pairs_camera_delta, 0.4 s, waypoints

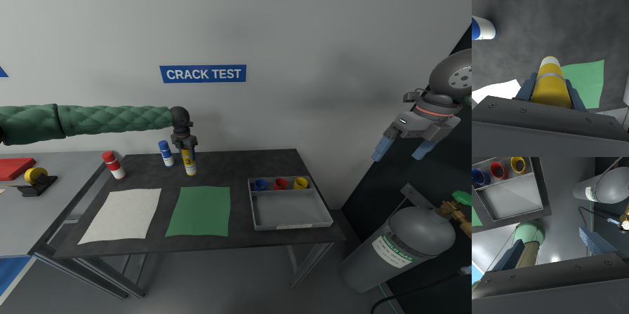R 451 -5 465, 0 77 64, 100 -4 4, 110. L -232 -2 813, 0 77 64, 91 27 -33, 51. Base. Camera 695, 0 -77 -64

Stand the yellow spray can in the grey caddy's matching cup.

R: position x=+1 y=-1 z=+2 | L: position x=+97 y=-5 z=-12 rotation rx=+0.0 ry=+0.0 rz=+0.1 grip=-10 | base forward=+0 left=+0 turn_left=+0.0
